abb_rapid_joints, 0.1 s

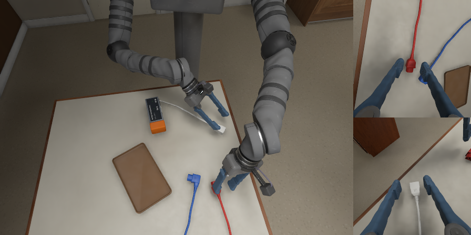R joints 43 8 -61 94 -156 67 -19, 525 199 72, 31 70 -65, 92 -40 0, 55. L joints 70 19 -55 41 -143 89 14, 774 231 72, 27 -18 -95, 39 -88 28, 41. Camera 952 126 763, -51 -12 -85, -17 98 -3
T_ROB_R: MoveAbsJ [42.6,7.8,-61.0,94.5,-156.3,67.5,-18.5], vmax, fine, tool0;
T_ROB_R: g_MoveTo 55.2;
T_ROB_L: MoveAbsJ [70.0,19.1,-55.5,40.7,-143.0,88.9,13.7], vmax, fine, tool0;
T_ROB_L: g_MoveTo 41.3;

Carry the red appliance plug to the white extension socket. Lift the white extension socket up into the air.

T_ROB_R: MoveAbsJ [42.5,7.8,-60.9,94.6,-156.7,67.4,-18.2], vmax, fine, tool0;
T_ROB_L: MoveAbsJ [69.9,19.1,-55.5,40.9,-143.2,88.7,13.9], vmax, fine, tool0;
